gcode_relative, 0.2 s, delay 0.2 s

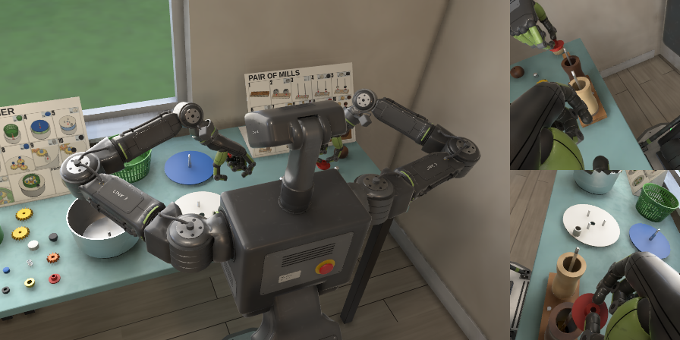R 322 -259 189, -28 7 -96, 35 94 -3, 3, tips 18 33 107, 19 59 108, 6 44 66, -10 42 59, -22 40 53. L 302 31 218, -38 1 -92, 3 100 0, 24, tips 17 -19 107, 17 -74 108, 7 -44 74, -10 -41 66, -21 -39 60. Base. Camera -544 342 1079, 68 -30 -67, -35 -94 6

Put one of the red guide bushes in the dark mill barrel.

T1 G91 G1 X-4.5 Y2.0 Z-1.1 A-0.5 B0.4 C0.0 S0.0
